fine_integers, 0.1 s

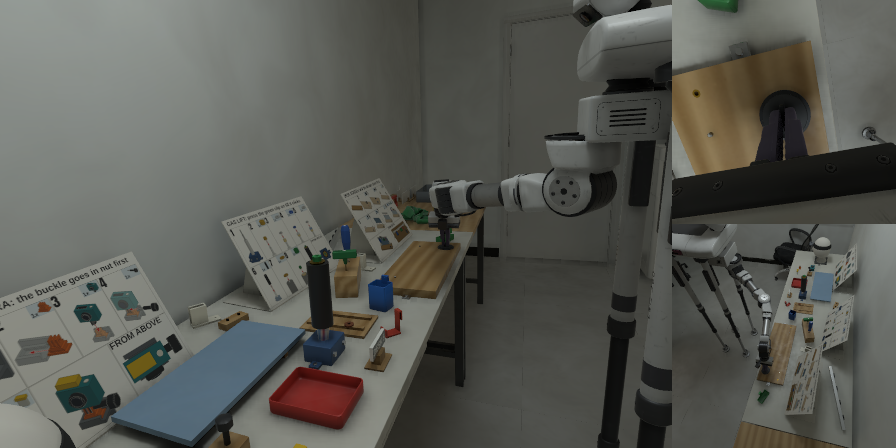R 617 -620 49, 0 -25 -97, -100 0 0, 5. Base. Camera 332 971 517, 41 -88 -23, -91 -41 -7
61679,-62032,4871,20937,-20852,2596,481,0,0,0

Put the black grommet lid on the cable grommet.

61679,-62032,4270,20938,-20850,2587,0,11,-8,-1
